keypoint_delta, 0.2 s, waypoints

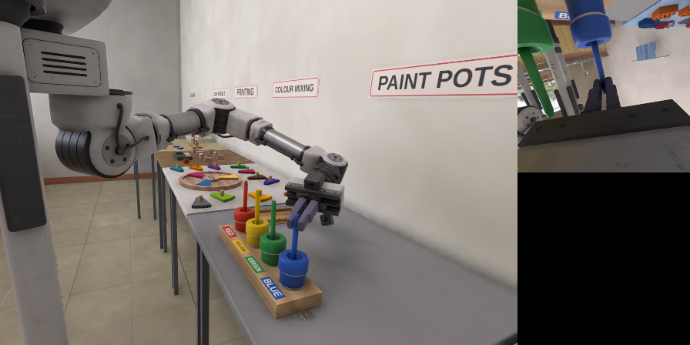R 78 199 470, -46 26 -85, 88 0 -47, 9. Base. Camera 1130, 1 23 97, 100 -5 0

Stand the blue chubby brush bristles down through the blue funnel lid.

R501504500503500498496500503 B500500500
